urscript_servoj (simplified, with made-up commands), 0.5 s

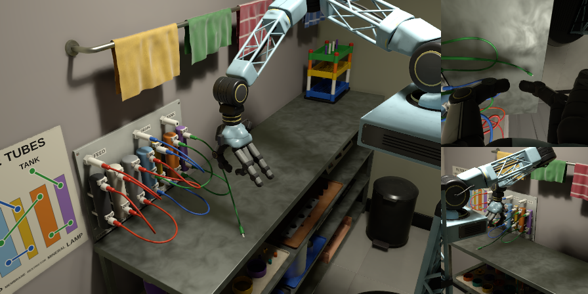R joints 14 69 62 115 -78 54 -92, 540 320 176, -5 4 -100, -100 -5 5, 16, tips 0 -21 158, 30 124 158, 0 19 160, -30 125 157. Torso joints 745. Base. Camera -221 1161 867, 62 -64 -46, -73 -68 -4
servoj([0.2514, 1.2101, 1.0734, 2.0092, -1.3535, 0.9389, -1.6083])
rq_move(228)
set_thumb([0.000, -0.021, 0.158])
set_index([0.030, 0.124, 0.158])
set_middle([0.000, 0.019, 0.160])
set_ring([-0.030, 0.125, 0.157])
set_torso([0.745])
set_base([0.000, 0.000, 0.0000])

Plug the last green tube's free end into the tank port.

servoj([-0.0291, 1.2895, 0.9537, 2.0198, -1.5836, 1.0340, -2.0306])
set_middle([0.000, 0.018, 0.160])
set_base([0.000, 0.000, -0.0003])
